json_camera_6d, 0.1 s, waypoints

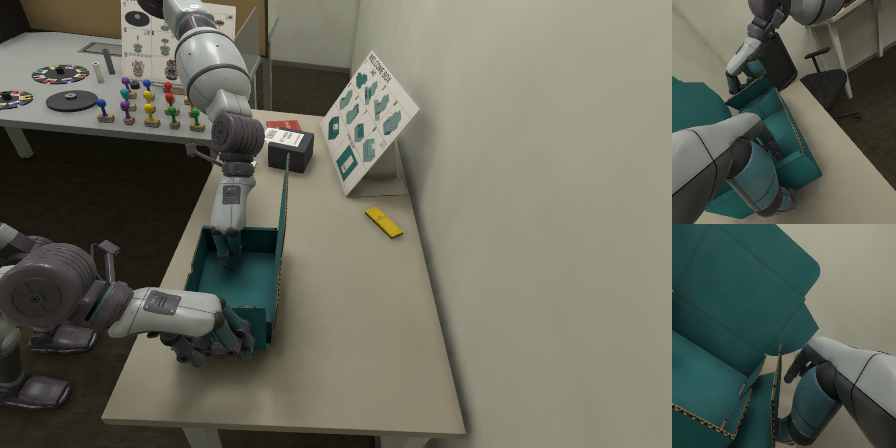R -184 204 584, 23 76 61, 97 -19 -14, 39, tips 17 17 153, 21 100 155, 9 54 92. L -232 60 810, -10 76 65, -11 -65 75, 30, tips 21 -24 153, 21 -94 154, 9 -55 81. Base. Camera 1384, 11 -73 -67
{"right": {"position": [-0.184, 0.204, 0.584], "rotation": [-0.014, -0.625, 0.780, 0.972, -0.191, -0.136], "gripper": 0.039, "thumb": [0.017, 0.017, 0.153], "index": [0.021, 0.100, 0.155], "middle": [0.009, 0.054, 0.092]}, "left": {"position": [-0.232, 0.060, 0.810], "rotation": [-0.989, -0.003, -0.150, -0.112, -0.653, 0.749], "gripper": 0.030, "thumb": [0.021, -0.024, 0.153], "index": [0.021, -0.094, 0.154], "middle": [0.009, -0.055, 0.081]}, "base": [0.000, 0.000, 0.000]}

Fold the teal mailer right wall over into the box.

{"right": {"position": [-0.185, 0.177, 0.606], "rotation": [-0.131, -0.632, 0.764, 0.933, -0.340, -0.122], "gripper": 0.044, "thumb": [0.024, 0.013, 0.154], "index": [0.022, 0.100, 0.155], "middle": [0.009, 0.054, 0.092]}, "left": {"position": [-0.235, 0.072, 0.825], "rotation": [-0.988, -0.003, -0.151, -0.109, -0.678, 0.727], "gripper": 0.015, "thumb": [0.022, -0.030, 0.153], "index": [0.022, -0.088, 0.154], "middle": [0.009, -0.055, 0.081]}, "base": [0.000, 0.000, 0.001]}
